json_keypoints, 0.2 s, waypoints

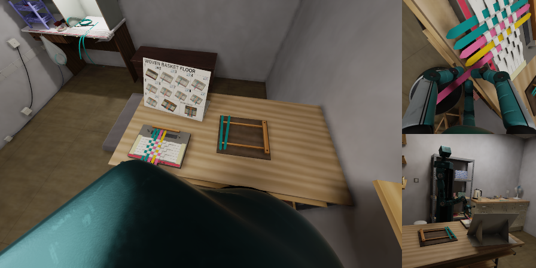R 65 382 41, 43 27 -86, 82 -51 25, 20, tips 0 -21 152, 11 7 149, -18 10 152. Base. Head 44 58. Camera 79 48 766, 38 37 -85, 70 -71 0
{"arm": {"points": [13.8, 350.0, 145.1, 48.9, 392.1, 36.5, 81.5, 371.8, 46.4], "thumb": [0.0, -20.8, 151.9], "index": [11.3, 6.5, 149.0], "middle": [-17.8, 10.3, 151.9]}, "base": [0.0, 0.0, 0.000], "head": [0.776, 1.016]}

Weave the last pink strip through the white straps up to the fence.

{"arm": {"points": [13.8, 350.1, 145.1, 46.1, 393.9, 35.6, 84.3, 370.1, 47.3], "thumb": [0.0, -21.5, 151.9], "index": [18.3, 10.5, 151.0], "middle": [-19.0, 10.7, 152.0]}, "base": [0.3, -0.1, 0.000]}
